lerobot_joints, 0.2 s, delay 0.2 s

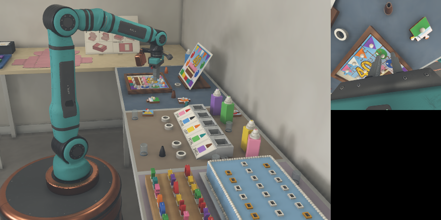R joints -23 -3 112 0 70 -118, 570 212 89, 0 0 -100, -64 -77 0, 27. Base. Camera -8 -1494 710, 32 85 -41, 94 -34 2
{"j1.pos": -22.6, "j2.pos": -2.7, "j3.pos": 112.3, "j4.pos": 0.2, "j5.pos": 70.1, "j6.pos": -118.1, "grip.pos": 25, "forward.pos": 0.0, "left.pos": 0.0, "turn_left.pos": 0.0}

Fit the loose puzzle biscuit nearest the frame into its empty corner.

{"j1.pos": -13.8, "j2.pos": -9.2, "j3.pos": 119.2, "j4.pos": 0.3, "j5.pos": 69.8, "j6.pos": -127.3, "grip.pos": 25, "forward.pos": -0.1, "left.pos": -0.1, "turn_left.pos": 0.0}
